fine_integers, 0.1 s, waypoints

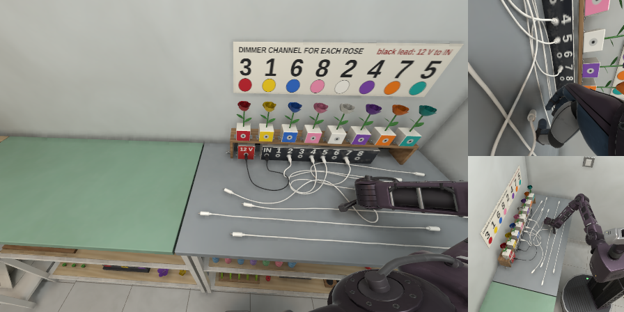R 269 -590 25, -31 -55 -77, 86 -51 2, 10, tips 15 24 91, 14 56 92, 6 36 62, -8 34 55, -18 32 50. Base. Camera 126 -36 543, 67 -29 -68, -39 -92 0
26895,-58980,2507,23203,13180,-8119,985,1476,2361,9060,1436,5582,9184,564,3631,6230,-796,3356,5523,-1751,3235,4982,0,0,0

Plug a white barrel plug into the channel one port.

26929,-58772,2642,21956,13443,-9233,993,1561,2258,9076,1427,5617,9175,561,3634,6171,-802,3385,5394,-1732,3235,4997,5,1,1
